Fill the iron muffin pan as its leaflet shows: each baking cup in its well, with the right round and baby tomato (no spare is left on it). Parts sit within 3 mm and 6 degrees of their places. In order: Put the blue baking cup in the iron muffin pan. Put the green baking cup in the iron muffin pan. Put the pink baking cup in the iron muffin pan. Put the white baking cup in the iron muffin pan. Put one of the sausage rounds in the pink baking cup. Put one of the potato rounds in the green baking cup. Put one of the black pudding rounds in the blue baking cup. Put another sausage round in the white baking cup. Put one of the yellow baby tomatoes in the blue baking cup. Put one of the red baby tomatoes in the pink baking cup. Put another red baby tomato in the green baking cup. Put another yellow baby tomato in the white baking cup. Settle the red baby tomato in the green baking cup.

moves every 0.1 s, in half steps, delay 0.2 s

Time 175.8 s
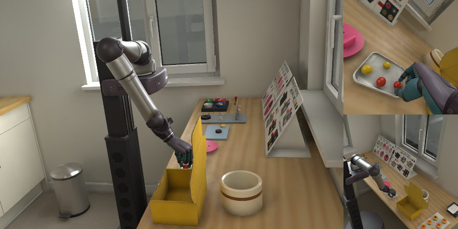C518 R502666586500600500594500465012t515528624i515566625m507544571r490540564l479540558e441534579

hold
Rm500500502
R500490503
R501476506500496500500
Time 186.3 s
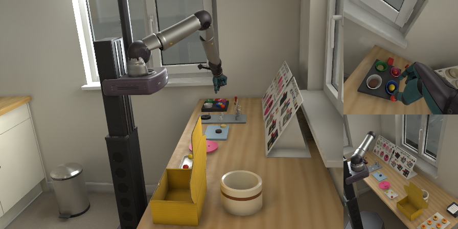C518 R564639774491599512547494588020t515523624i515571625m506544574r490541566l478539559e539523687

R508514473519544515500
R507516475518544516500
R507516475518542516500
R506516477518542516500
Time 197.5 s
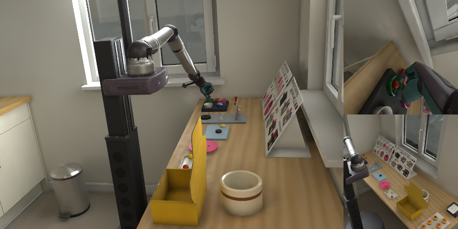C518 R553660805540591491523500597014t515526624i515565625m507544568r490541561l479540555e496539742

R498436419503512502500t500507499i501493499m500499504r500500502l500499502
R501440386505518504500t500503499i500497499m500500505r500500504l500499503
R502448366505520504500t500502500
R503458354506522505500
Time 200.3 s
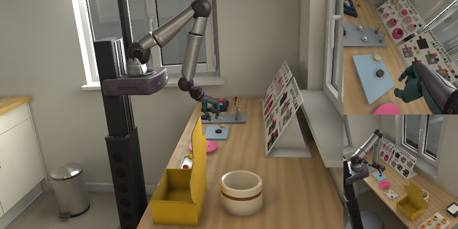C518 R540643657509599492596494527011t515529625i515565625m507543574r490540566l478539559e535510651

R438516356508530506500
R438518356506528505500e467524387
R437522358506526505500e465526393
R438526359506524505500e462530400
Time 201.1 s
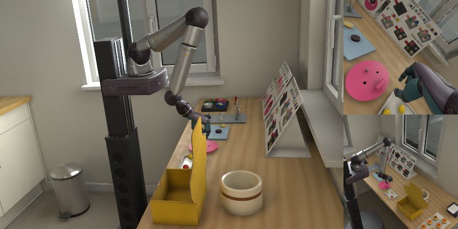C518 R522650613502600498600498498011t515529625i515565625m507543574r490540566l478539559e525518616

R474528430
R482520458
R492510478
hold
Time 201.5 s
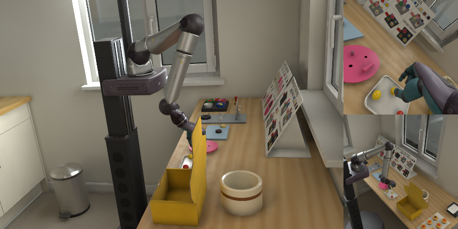C518 R517655599500600500600500491011t515529625i515565625m507543574r490540566l478539559e521523608

hold
hold
hold
hold
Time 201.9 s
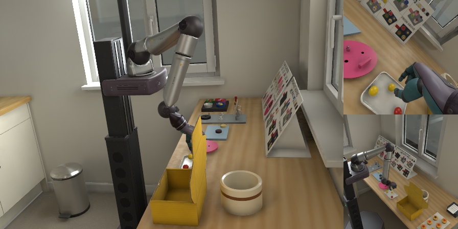C518 R516656597500600500600500490011t515529625i515565625m507543574r490540566l478539559e520524607

R500500503
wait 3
R499522502t500495500i500504500
R499544502
R499558502
R499556502
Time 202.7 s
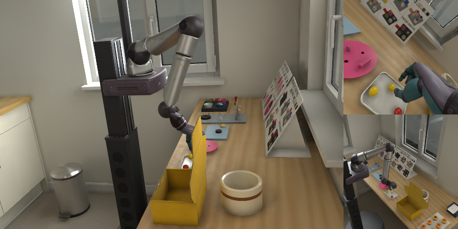C518 R516657597500600500600500490015t515526625i515567625m507543574r490540566l478539559e521526607

R497538500
hold
hold
R499502502
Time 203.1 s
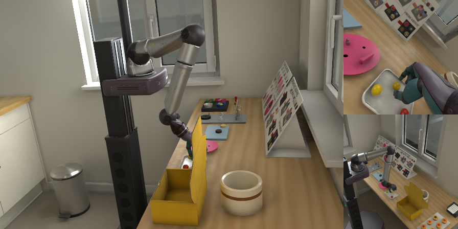C518 R516665597500600500600500490018t515524625i515569625m507543575r490540566l478539559e521533605

hold
hold
Rt500507500i500495500
Rt499513500i500489500
Ri500489500
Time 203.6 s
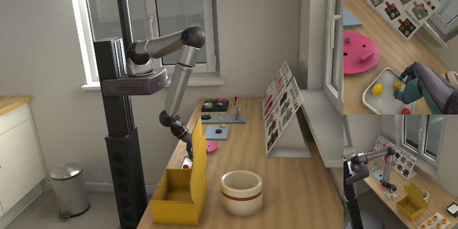C518 R517666597500600500600500490016t515525625i515568625m507543575r490540566l478539559e522534605

Rt500503499i500498499m500500499r500500499
Rt501503498i501498498m500500497r500500497l501501498
hold
Rt501507499i501494499m500500497r500500497l500500497
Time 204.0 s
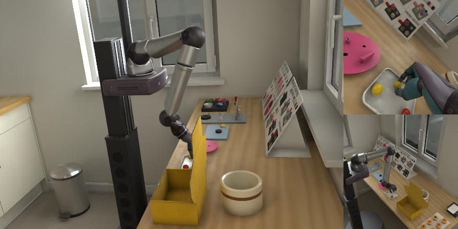C518 R517666597500600500600500490009t515530625i515564626m507544574r490540566l478539559e522534605

Rm500500497r499500497l500500498
hold
hold
hold
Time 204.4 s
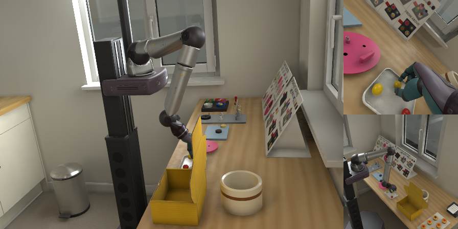C518 R517666597500600500600500490008t515531625i516564625m507544570r490540562l479540556e522534605

hold
R499498502
R499496502
hold
R497494500
R497494500
R497490500
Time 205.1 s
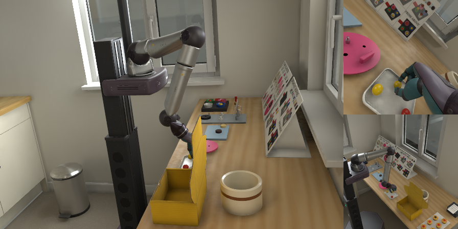C518 R516665597500600500600500490007t515532625i516564625m507544569r490540561l479540556e522533605

R499488502
R499488502
hold
hold
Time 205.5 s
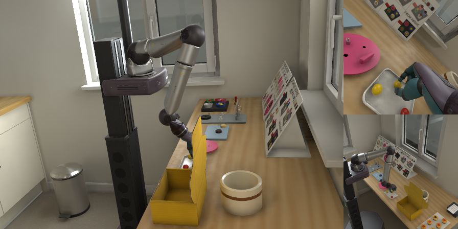C518 R516664598500600500600500490007t515532625i516564625m507544569r490540561l479540556e521532605

hold
hold
R499482502
R499464504
R505440519500496500500
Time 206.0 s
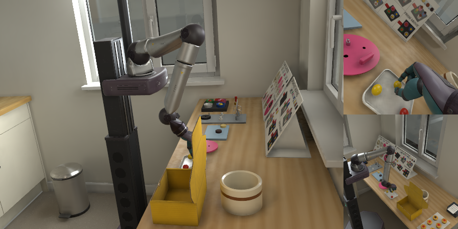C518 R516663598500600500600500490007t515532625i516564625m507544569r490540561l479540556e521531605

R512424540500492500500
R522416569500488500500e515414565
R535416594500484500500
R544422614500482500500
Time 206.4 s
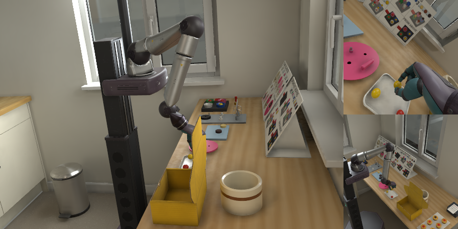C518 R519651604500600500600500494007t515532625i516564625m507544569r490540561l479540556e522520611

R552432628500478500500
R554444635502476501500
R556452639502476501500
R557460640500474500500
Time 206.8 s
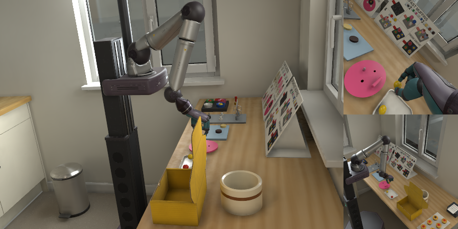C518 R526642621500600499600500504007t515532625i516564625m507544569r490540561l479540556e525507626

R559466641501474498500
R558470643501472498500e504458613
R555474643501472498500
R552478646500470500500
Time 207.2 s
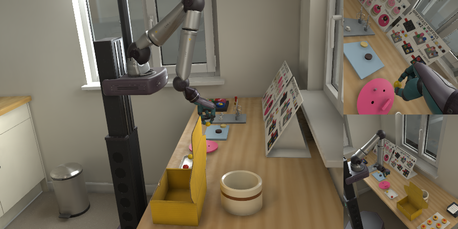C518 R536636642500600500598500518007t515532625i516564625m507544569r490540561l479540556e526499643

R548482648500470500500
R545486649500470500500
R541488650501470498500
R536492651501470498500
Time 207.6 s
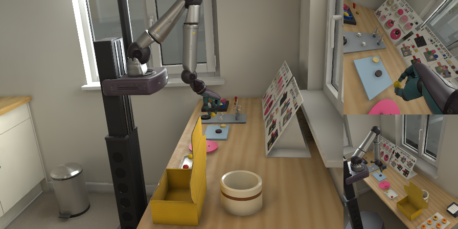C518 R544633665500600499594500533007t515532625i516564625m507544569r490540561l479540556e525495660

R532494653501468498500
R523496654500468500500
R519498656500468500500e486502586
R512500655500470500500e486506586
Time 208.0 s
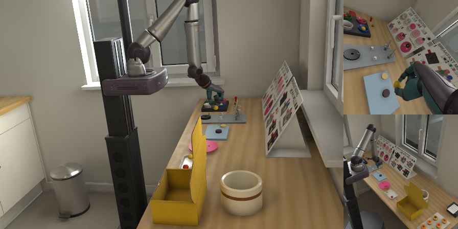C518 R550633689500600500587500548007t515532625i516564625m507544569r490540561l479540556e524493673

R508504657503470500500e487512584
R502508655503470500500e488518583
R499510655501470498500e488522580
R495512654500470500500e489526578
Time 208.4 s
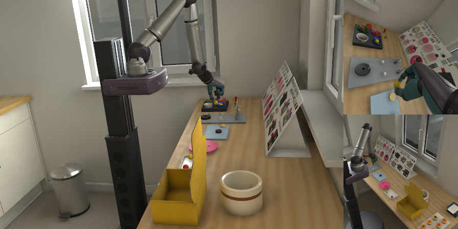C518 R552633713500600500578500562007t515532625i516564625m507544569r490540561l479540556e522495686

R489514655500472500500e487530577
R486518655500472500500
R485522654501474498500
R483528653501474498500
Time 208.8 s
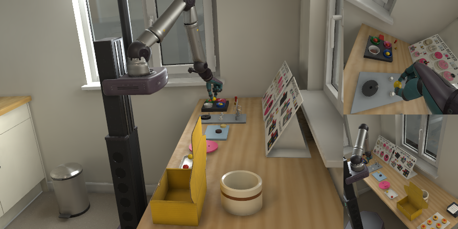C518 R551636737500600500568500574007t515532625i516564625m507544569r490540561l479540556e520499698

R483532650501476498500
R483538647500478500500
R484544646500478500500
R487548632501480498500
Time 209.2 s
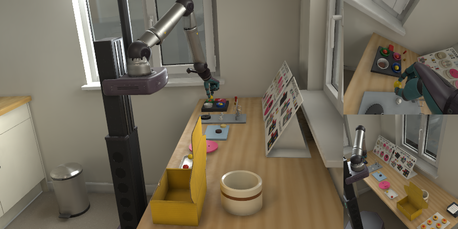C518 R549642764500600499556500583007t515532625i516564625m507544569r490540561l479540556e518507710

R490550615501484498500
R494548587501488498500
R497542564
R497528539
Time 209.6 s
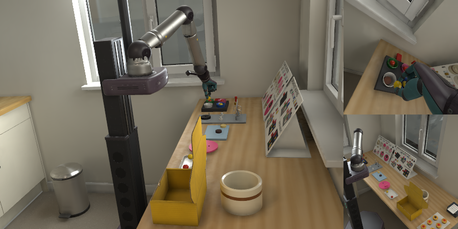C518 R548649780500600499549500587007t515532625i516564625m507544569r490540561l479540556e518518719

hold
hold
Rt502506498m500500499r500501499l500500499
hold
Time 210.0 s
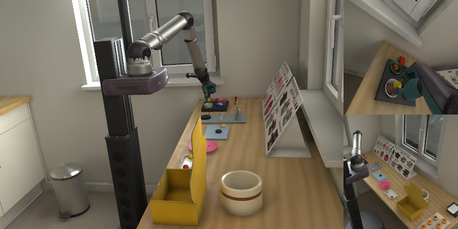C518 R548652785500600500548500588007t515532625i516564625m507544569r490540561l479540556e518523722

hold
hold
hold
R498498496
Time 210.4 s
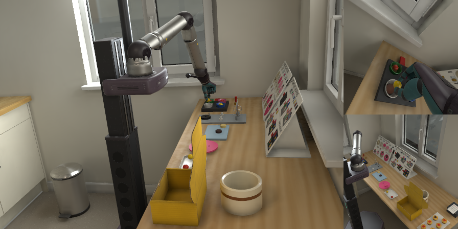C518 R548652785501600500548500588007t516532624i516564626m507544568r490541560l478540555e518523722

hold
hold
R497498498
Rt499506499i500494499
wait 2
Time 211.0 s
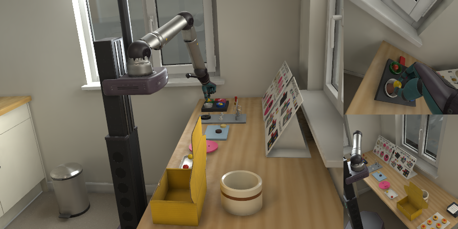C518 R548653785501600500548500588007t516532624i516564626m507544568r490541560l478540555e518523722

hold
R497518498
R495536496
R495548496
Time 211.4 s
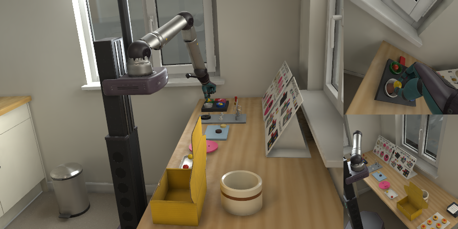C518 R548653785501600500548500588007t515532625i515564626m507544568r490541560l478540555e518524722

R497544498
R497530498
hold
hold
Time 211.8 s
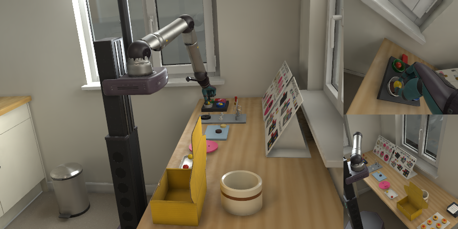C518 R548659785500600500548500588007t515532625i515564626m507544568r490541560l478540555e519529723

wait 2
Rt501504499i501495499
Rt500501500i500498500
Rt500499500i500501500
Rt500497500i500503500
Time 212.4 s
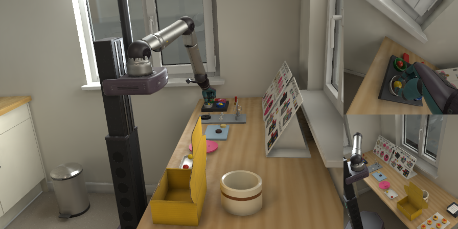C518 R548661785501600500548500588008t515531625i515564626m507544568r490541560l478540555e519530724

hold
hold
R498496499i499502500
R498482499500498500500
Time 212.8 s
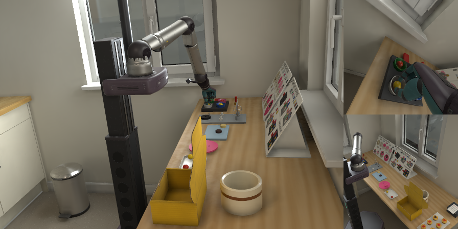C518 R548661785501600500548500588009t515531625i515565626m507544568r490541560l478540555e519530724

R499466504500494500500t500497500i499503500
R505454519500484500500
R511454537500472500500t500499500i500499500m500500502r500500502l500500502
R520460549500464500500t500501500i500497500m500499503l501499503
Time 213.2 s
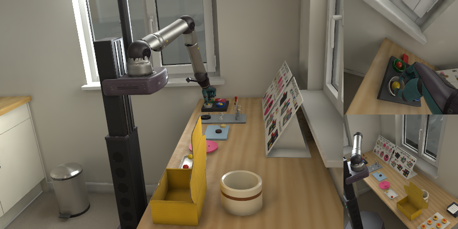C518 R548656786500600500544500590013t515528625i515568626m507544568r490541560l478540555e520528722

R526468557500458500500m499500505r500500502l501499504
R530476559502458501500m499500502r500500502l500500502
R532482559502460501500m500500502r500500502l500500502
R530490552503468500500m500500502r500500502
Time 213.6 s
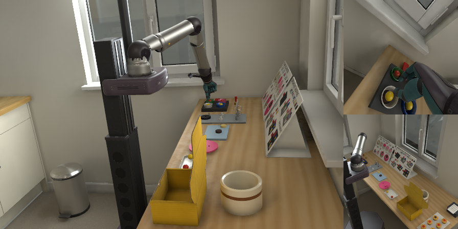C518 R551652794500600499526501597010t515529625i515565626m506543572r490541563l479539558e530534711

R525498543503478500500
R514502527m500501501r500499501
R507502513r500499501
R502500504500498500500
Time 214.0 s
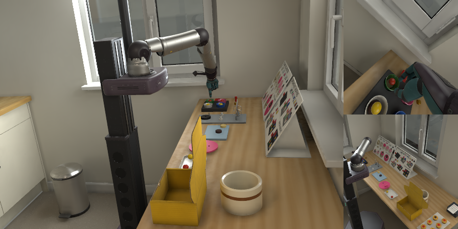C518 R555652802500600500511500599010t515529625i515565626m506543574r490541565l478539560e535547706

hold
hold
hold
R485510493
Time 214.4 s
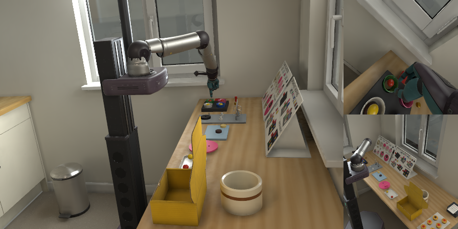C518 R556652802500600500510500599010t515529625i515565626m506544574r490540566l478539560e535548706

R475524490
R473534489
R481536492
R491526495
hold
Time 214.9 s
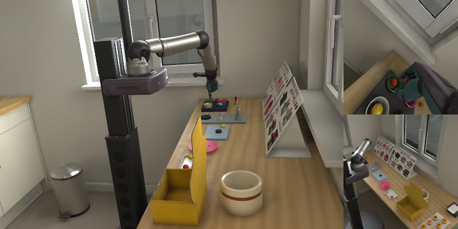C518 R553656801500600500510500599010t515529625i515565626m506544574r490540566l478539560e535549706

hold
hold
Ri500499500
Ri500499499
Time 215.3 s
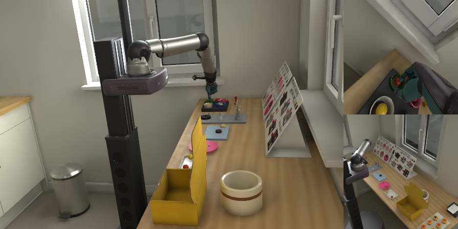C518 R553658801500600500510500599010t515529625i515565626m506544574r490540566l478539560e535551706

hold
hold
R495498496
R495498493
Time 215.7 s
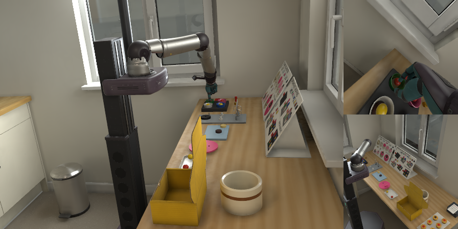C518 R553658801500600500510500599010t515529625i515564625m506544574r490540566l478539560e535551707

R496498492
R496498492
R495498491
R495498491i500500501
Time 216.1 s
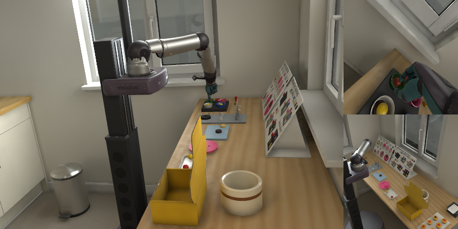C518 R552658801500600500510500599010t515529625i515563625m506544574r490540566l478539560e535550706

Ri500501501
R498496496
R502480501
R507466508
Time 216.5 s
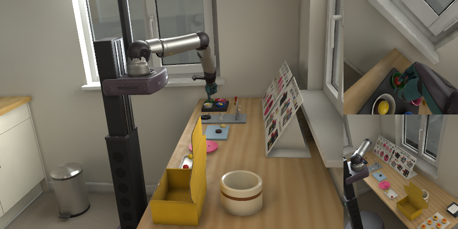C518 R552658799500600500510500599010t515529625i515564626m506544574r490540566l478539560e536550706

R516458515
R521464519
R517476514
hold
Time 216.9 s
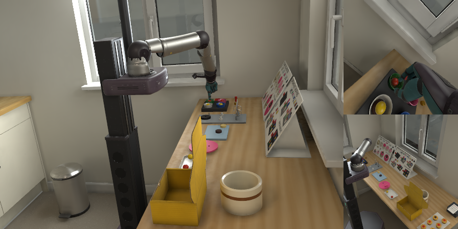C518 R554653801500600500510500599010t515529625i515564626m506544574r490540566l478539560e535548706

hold
hold
hold
R494492498501508498500
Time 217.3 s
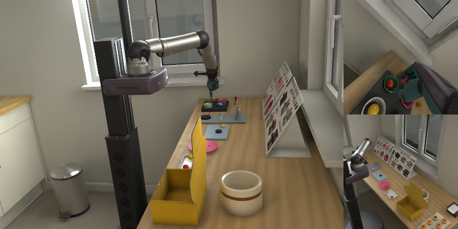C518 R556652802500600500510500599010t515529625i515564626m506544574r490540566l478539560e535548706

R492488497500516500500
R490488497500528500500
R492492497500538500500
R492496497500544500500
R495496496500546500500
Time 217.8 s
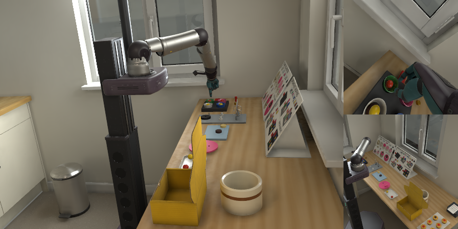C518 R555651802500600500520500598010t515529625i515564626m506544574r490540566l478539560e532541710

R498496496501546498500
R500496497500548497500
R500496497500548497500
R498496499500546497500
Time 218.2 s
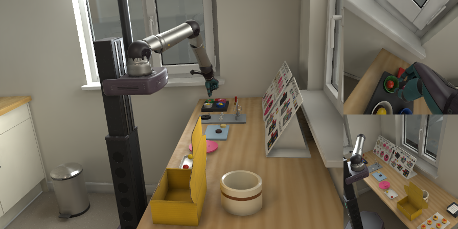C518 R554651802499600500543500590010t515529625i515564626m506544574r490540566l478539560e520532723

R497498498500542497500
R494502498500534497500
R494502498501522498500
hold
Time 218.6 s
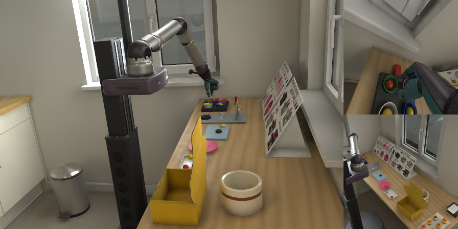C518 R554651801500600500563500577010t515529625i515564626m506544574r490540566l478539560e504530735

hold
hold
hold
R496518512
